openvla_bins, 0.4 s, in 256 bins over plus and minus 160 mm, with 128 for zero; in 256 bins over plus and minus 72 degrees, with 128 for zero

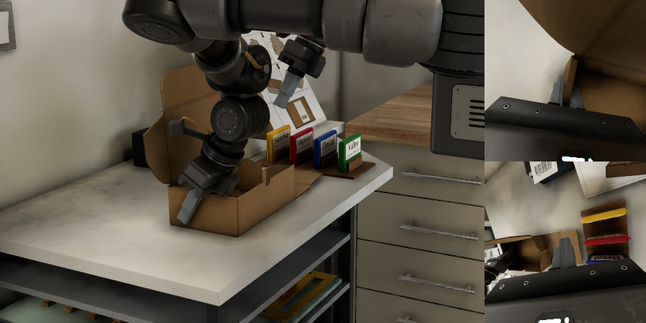R 81 -123 1660, -44 89 13, 46 10 88, 0. L -92 89 1379, -43 76 48, 49 -25 83, 9. Camera 1403, -3 -96 -28

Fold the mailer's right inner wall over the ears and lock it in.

129 149 132 125 128 130 0 127 129 126 147 131 117 0
